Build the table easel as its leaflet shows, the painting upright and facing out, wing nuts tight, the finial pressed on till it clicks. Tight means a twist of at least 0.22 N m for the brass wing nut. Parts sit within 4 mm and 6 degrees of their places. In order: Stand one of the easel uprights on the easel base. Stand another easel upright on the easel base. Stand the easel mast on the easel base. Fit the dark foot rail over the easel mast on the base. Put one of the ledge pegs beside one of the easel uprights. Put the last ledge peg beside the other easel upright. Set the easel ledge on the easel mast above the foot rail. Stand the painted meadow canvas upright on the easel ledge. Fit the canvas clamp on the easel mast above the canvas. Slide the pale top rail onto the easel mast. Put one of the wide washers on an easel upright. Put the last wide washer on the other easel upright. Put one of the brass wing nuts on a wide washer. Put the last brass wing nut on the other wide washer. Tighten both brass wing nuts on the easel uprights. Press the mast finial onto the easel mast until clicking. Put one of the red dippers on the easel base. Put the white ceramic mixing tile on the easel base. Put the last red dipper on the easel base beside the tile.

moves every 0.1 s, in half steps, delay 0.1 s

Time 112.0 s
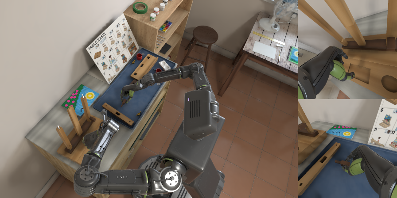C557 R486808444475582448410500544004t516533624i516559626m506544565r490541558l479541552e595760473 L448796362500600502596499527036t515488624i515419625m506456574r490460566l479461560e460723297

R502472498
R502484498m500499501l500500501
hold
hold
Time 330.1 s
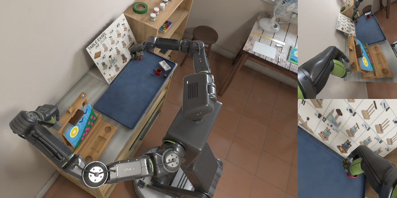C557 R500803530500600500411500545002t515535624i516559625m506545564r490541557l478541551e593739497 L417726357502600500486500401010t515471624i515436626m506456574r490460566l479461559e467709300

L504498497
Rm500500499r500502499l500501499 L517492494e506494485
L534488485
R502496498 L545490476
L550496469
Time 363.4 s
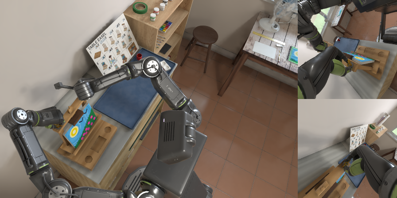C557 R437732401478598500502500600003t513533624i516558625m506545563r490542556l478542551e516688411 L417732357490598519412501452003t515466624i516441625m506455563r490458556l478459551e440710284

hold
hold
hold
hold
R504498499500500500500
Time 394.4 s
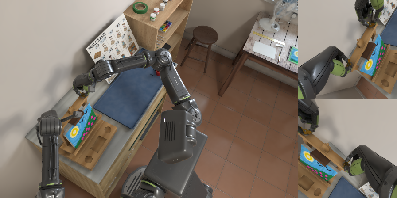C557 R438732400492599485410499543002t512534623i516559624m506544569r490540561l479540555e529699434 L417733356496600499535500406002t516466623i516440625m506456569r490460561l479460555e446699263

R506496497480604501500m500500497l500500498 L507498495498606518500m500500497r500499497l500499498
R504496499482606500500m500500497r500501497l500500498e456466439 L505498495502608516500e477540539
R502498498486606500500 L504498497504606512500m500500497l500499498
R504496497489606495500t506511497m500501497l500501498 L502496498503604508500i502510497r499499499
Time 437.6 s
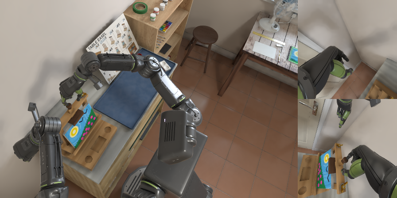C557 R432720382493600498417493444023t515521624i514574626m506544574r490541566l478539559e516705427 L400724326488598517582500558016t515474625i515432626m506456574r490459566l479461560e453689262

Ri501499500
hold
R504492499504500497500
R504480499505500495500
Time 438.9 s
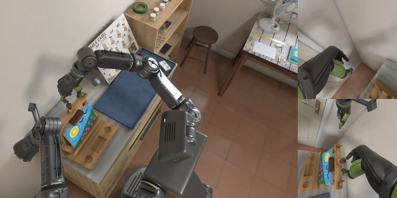C557 R433714383499600502418500443023t515521624i515573626m506544574r490541566l478539559e514700421 L400724326488598517582500558016t515474625i515432626m506456574r490459566l479461560e453689262

R540518543502502500500e536510546
R554524559500502502500i500503500e552516560
R561526567500502502500
R566532572500502502500
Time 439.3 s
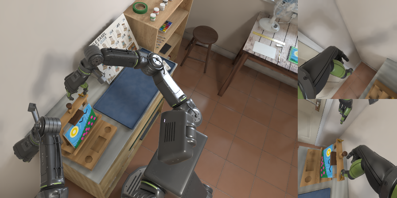C557 R441718393498600503417500444028t515517624i515577626m506544574r490541566l478539559e525704434 L400725326488598517582500558016t515474625i515432626m506456574r490459566l479461560e453689262

R566532572
R566534574500502500500e571534551
R566536574500502500500e574532545
R566536574e576536538
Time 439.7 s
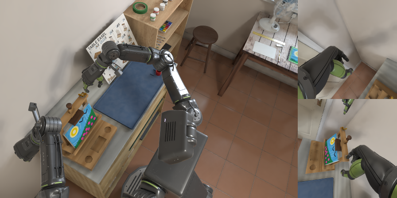C557 R455726409496600503416499445028t515517624i515577626m506544574r490541566l478539559e542712446 L400724327488598517582500558016t515474625i515432626m506456574r490459566l479461560e453689262

R566536570500500500500e571536531
R566538572e574536527
R566538572500500500500
R566538570
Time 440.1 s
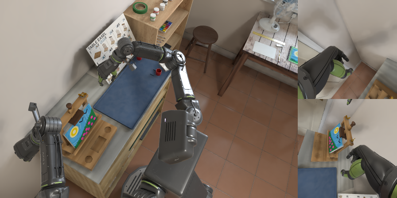C557 R469735426496600503416498446028t515517624i515577626m506544574r490541566l478539559e559720452 L400724327488598517582500558016t515474625i515432626m506456574r490459566l479461560e453688262

R563538568500502500500
R563540568
R565540568
R565540568500500500500
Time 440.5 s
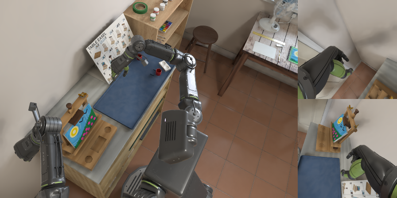C557 R483744442495600503416498447028t515517624i515577626m506544574r490541566l478539559e574727454 L400724327488598517582500558016t515474625i515432626m506456574r490459566l479461560e453688262

R565542568
R563544566
R563544566502500502500
R565544564
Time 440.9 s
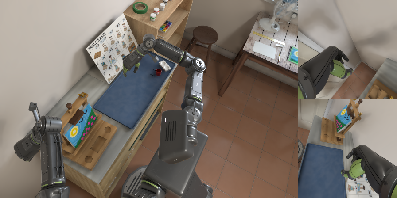C557 R497755458495600503416497446028t515517624i515577626m506544574r490541566l478539559e587732452 L400724327488598517582500558016t515474625i515432626m506456574r490459566l479461560e453688262

R565544564502502502500
R565546562504502501500
R567548562
R566548560504502499500
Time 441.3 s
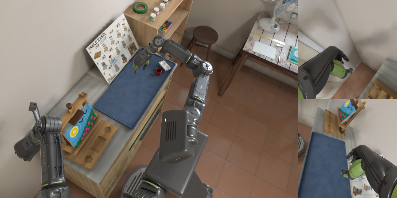C557 R511765473493600505415497447028t515517624i515577626m506544574r490541566l478539559e597734449 L400724327488598517582500558016t515474625i515432626m506456574r490459566l479461560e453688262

R566550560506502501500
R564550558508500503500
R566552558508502503500
R566552556508502501500
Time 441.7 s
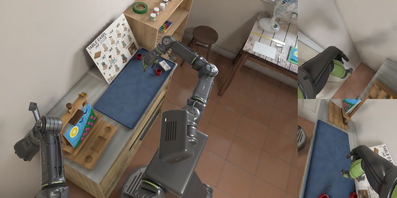C557 R525777487492599510415498448029t515517624i515577626m506544574r490541566l478539559e603734447 L400724327488598517582500558016t515474625i515432626m506456574r490459566l479461560e453688262

R568554554508502503500
R563554552511502505500
R561552546510502503500
R554544539510502503500
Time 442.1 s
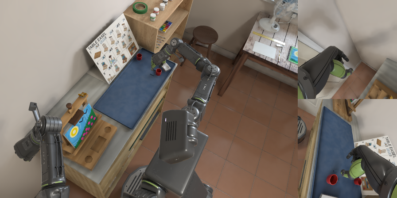C557 R540790500489598516414499449029t515517624i515577626m506544574r490541566l478539559e605734446 L400724327488598517582500558016t515474625i515432626m506456574r490459566l479461560e453688262

R544536530510502503500
R533526520508502503500
R520516512
R511506505502500500500
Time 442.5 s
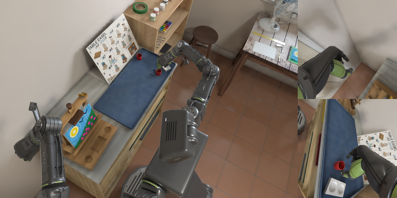C557 R549797507487597522413500451029t515517624i515577626m506544574r490541566l478539559e605735446 L400724327488598517582500558016t515474625i515432626m506456574r490459566l479461560e453688262

hold
hold
hold
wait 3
R497496494
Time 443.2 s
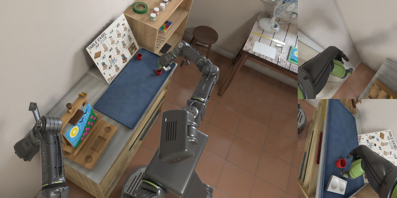C557 R549798507488597523413500450029t515517624i515577626m506544574r490541566l478539559e605735446 L400724327488598517581500558016t515474625i515432626m506456574r490459566l479461560e453688262

R495496495
hold
hold
hold
R496508499
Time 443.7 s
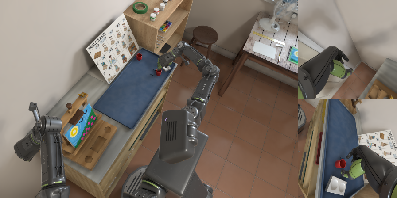C557 R549798507488597523413500450029t515517624i515577626m506544574r490541566l478539559e605735446 L400724327488598517582500558016t515474625i515432626m506456574r490459566l479461560e453688262

R488518502
R482528504500498502500
R480534505
R484530504
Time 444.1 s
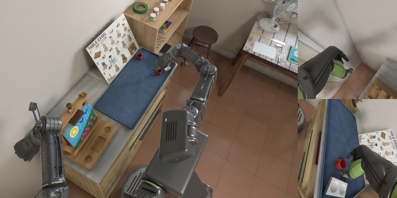C557 R545803508487597522414500450029t515517624i515577626m506544574r490541566l478539559e600737448 L400724327488598517582500558016t515474625i515432626m506456574r490459566l479461560e453688262

R490524501
R498520498
R500516498
hold
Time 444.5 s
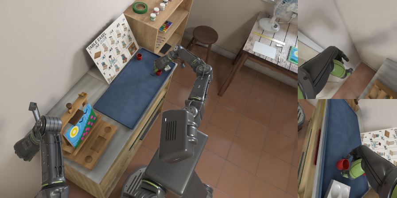C557 R544809509487597522414500450029t515517624i515577626m506544574r490541566l478539559e597739449 L400724327488598517582500558016t515474625i515432626m506456574r490459566l479461560e453688262

R502500498500498500500
hold
R499496496
hold
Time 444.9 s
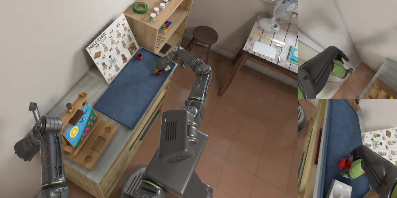C557 R544810509486597522414500449029t515517624i515577626m506544574r490541566l478539559e597739449 L400724327488598517581500558016t515474625i515432626m506456574r490459566l479461560e453688262

Rt500505500i500495500
hold
Rt500505500i500494500
Rt500504500i500494500
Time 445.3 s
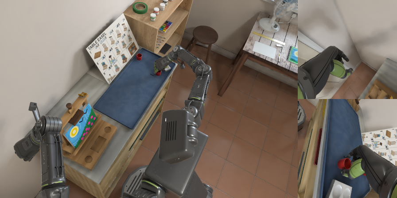C557 R543810509486597522414500449023t515520624i515574626m506544574r490541566l478539559e597739449 L400724327488598517581500558016t515474625i515432626m506456574r490459566l479461560e453688262

Rt500503500i500496499l501500500
Rt501507499i501492498m500500498r500500498l501500498
R502496498t501511498i501489497m500500497r500500497
R500484498m500500497r500500497l501500497
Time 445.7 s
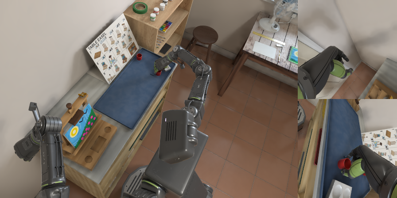C557 R544810509486597522414500449021t515521624i515571625m506544572r490541564l479539558e597739449 L400724327488598517582500558016t515474625i515432626m506456574r490459566l479461560e453688262

R500470498t501513498i501489498m500500497r500500497
R501458496m500500497r500500497l501500498
R501454496m500500497r500500497l500500498
R502460498
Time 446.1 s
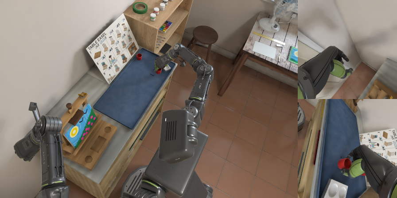C557 R544802509486597522414500449021t515522624i515572625m507544568r490540561l479539555e599737448 L400724327488598517582500558016t515474625i515432626m506456574r490459566l479461560e453688262

R500470498t500511498m500500497r500501497l500500498
hold
R502494498m500500497r500501497l500501498
hold
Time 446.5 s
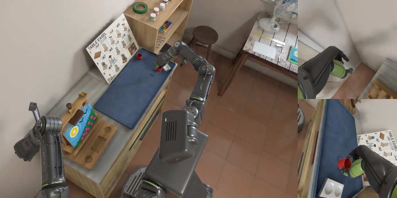C557 R544799509486597522414500449021t515522624i515572625m507544565r490541557l479540552e600737448 L400724327488598517581500558016t515474625i515432626m506456574r490459566l479461560e453688262

Rm500501498r500501498l500501499
R497496494
R479500481500494498500
R459504461497486496500m500500499r499501499l500501499
R440504443497482496500
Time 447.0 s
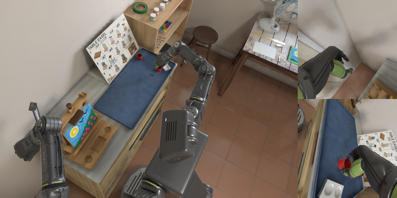C557 R540799506487597521416500446021t515522624i515572625m507545563r490542556l478541551e599737448 L400724327488598517582500558016t515474625i515432626m506456574r490459566l479461560e453688262

R435502432497482496500
R433502422498482498500
R435500418498482498500
R436496414498482498500
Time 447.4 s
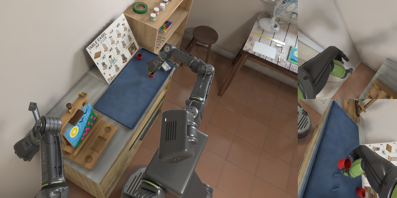C557 R526801491486597518424501435021t515522624i515572625m507545563r490543556l478542551e599737448 L400724327488598517581500558016t515474625i515432626m506456574r490459566l479461560e453688262

R438496413498484500500
R442496411498486500500
R444494409498486500500
R444492409500488502500
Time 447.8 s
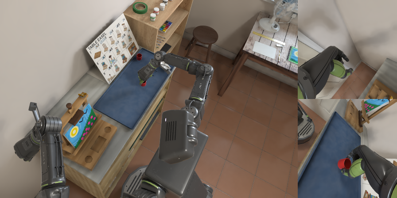C557 R513800472486598515432501426021t515522624i515572625m507545562r490543556l478542551e597738449 L400724327488598517581500558016t515474625i515432626m506456574r490459566l479461560e453688262

R446492408500490502500e481502509
R450490408500490502500e475500509
R449490406500490502500e471502510
R449492404500490502500
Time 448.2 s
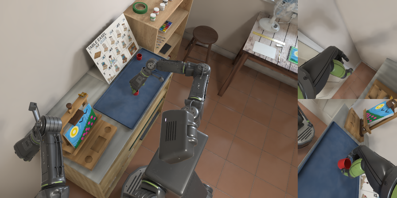C557 R501799451483598514439501421021t515522624i515572625m507545562r490543556l478542551e592738451 L400724327488598517581500558016t515474625i515432626m506456574r490459566l479461560e453688262

R449490406500490502500
R450490408500492502500
R450490408500492502500
R451490406501492504500
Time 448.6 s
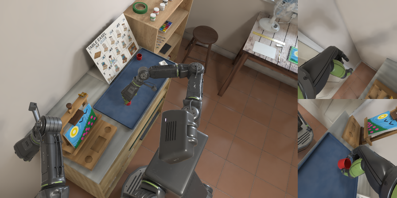C557 R489798431482597514444501417021t515522624i515572625m507545562r490543556l478542551e581741453 L400724327488598517581500558016t515474625i515432626m506456574r490459566l479461560e453688262

R451490406501494504500e432506507
R452490408500494502500t499511498e422502504
R451490406500494502500
R451490406501494504500
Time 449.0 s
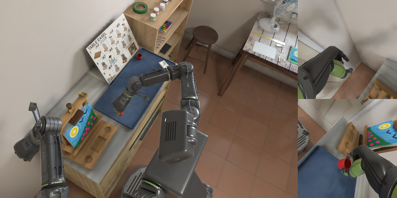C557 R478796410479597513449501414021t514522624i515572625m507545562r490543556l478542551e564742454 L400724327488598517581500558016t515474625i515432626m506456574r490459566l479461560e453688262

R452490408503494504500
R452490408502494502500
R452490408500496502500e404498476
R450490410501496504500
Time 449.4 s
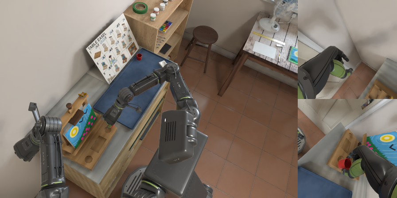C557 R467794389477596513453501412021t514522624i515572625m507545562r490543556l478542551e544743450 L400724327488598517581500558016t515474625i515432626m506456574r490459566l479461560e453689262

R450490410503496504500
R448490408
R446492410500496502500
R446492410501496504500
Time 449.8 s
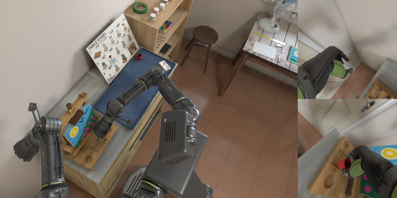C557 R455793369476596514455502411021t514522624i515572625m507545562r490543556l478542551e523744439 L400724327488598517581500558016t515474625i515432626m506456574r490459566l479461560e453689262

R446492414
R447496420501498504500t502511498e429496433
R454502429
R472514453500498502500
